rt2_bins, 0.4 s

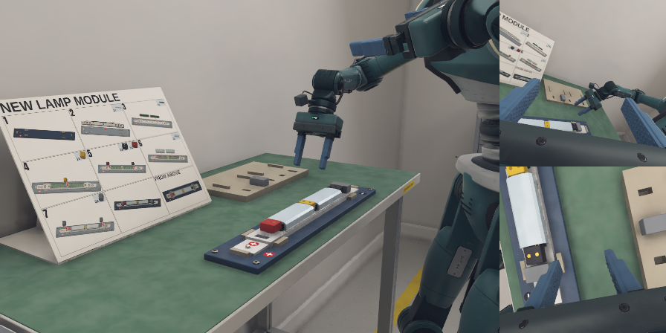R 385 -134 934, 21 34 -92, 86 -51 1, 58. L 311 284 1226, 53 -84 -7, -77 -51 38, 110. Base. Camera 484 1054 1197, 4 -97 -23, -100 -4 0

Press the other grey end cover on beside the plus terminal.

0 186 99 126 138 124 128 121 128 128 128 128 128 128 0 128 128 128
